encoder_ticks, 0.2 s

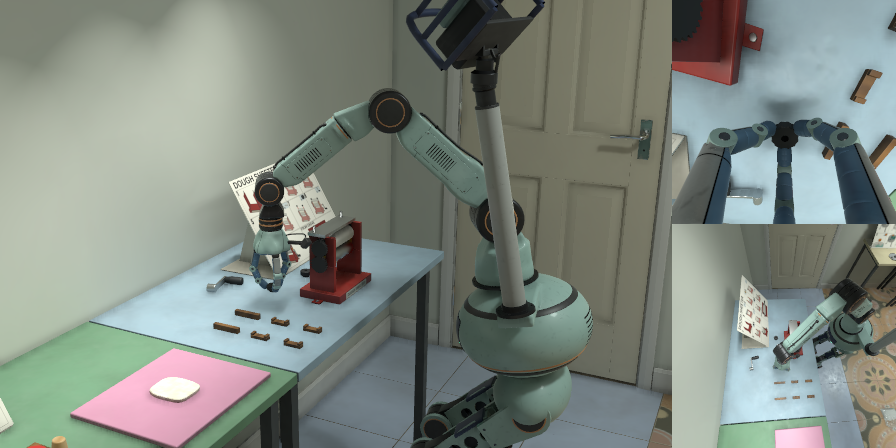R joints -20 30 89 -5 51 -44, 493 180 58, -1 0 -100, 40 92 0, 24, tips 0 -19 146, 18 10 146, -18 11 146. Torso joints 191. Base. Camera -283 1997 835, 30 -91 -30, -95 -31 -1
1826,2388,3063,1996,2632,1542,24,0,-19,146,18,10,146,-18,11,146,191,0,0,2048

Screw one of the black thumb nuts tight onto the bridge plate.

1830,2328,3072,1999,2682,1419,9,0,1,135,-6,-4,131,6,-3,130,191,0,0,2048
